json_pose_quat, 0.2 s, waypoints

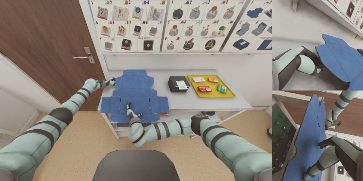R 412 6 12, 74 -38 -55, 58 77 25, 81, tips 12 -11 103, 18 89 104, 3 90 105. L 625 130 30, -15 -90 -41, -99 17 0, 2, tips 13 -32 104, 18 -47 105, 3 -47 105. Base. Head 0 45. Camera 118 1 548, 65 0 -76, 0 -100 0
{"right": {"position": [0.412, 0.006, 0.012], "rotation": [0.474, 0.333, 0.814, -0.041], "gripper": 0.081, "thumb": [0.012, -0.011, 0.103], "index": [0.018, 0.089, 0.104], "middle": [0.003, 0.090, 0.105]}, "left": {"position": [0.625, 0.130, 0.030], "rotation": [0.416, 0.542, -0.640, 0.352], "gripper": 0.002, "thumb": [0.013, -0.032, 0.104], "index": [0.018, -0.047, 0.105], "middle": [0.003, -0.047, 0.105]}, "base": [0.000, 0.000, 0.000], "head": [0.001, 0.780]}

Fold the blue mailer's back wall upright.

{"right": {"position": [0.413, 0.006, 0.011], "rotation": [0.474, 0.334, 0.814, -0.040], "thumb": [0.015, -0.009, 0.104], "middle": [0.003, 0.089, 0.105]}, "left": {"position": [0.626, 0.111, 0.030]}}
